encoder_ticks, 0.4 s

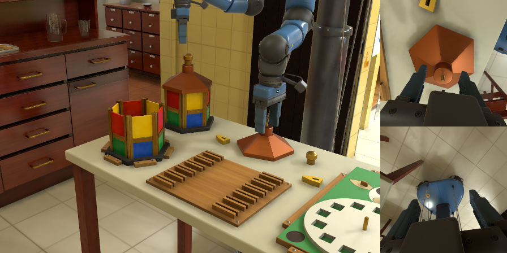R joints -17 7 107 0 -114 17, 449 -105 205, 0 0 -100, 0 -100 0, 94. L joints 63 -5 96 0 -91 -108, 228 500 68, 0 0 -100, -71 -70 0, 62. Torso joints 830. Base. Camera 519 1627 526, -6 -92 -38, -100 6 1
1858,2127,3271,2048,746,2238,94,2759,1987,3145,2048,1010,819,62,830,0,0,2048

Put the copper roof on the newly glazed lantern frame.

1858,2127,3271,2048,746,2238,94,2759,1990,3115,2048,1038,820,22,830,0,0,2048
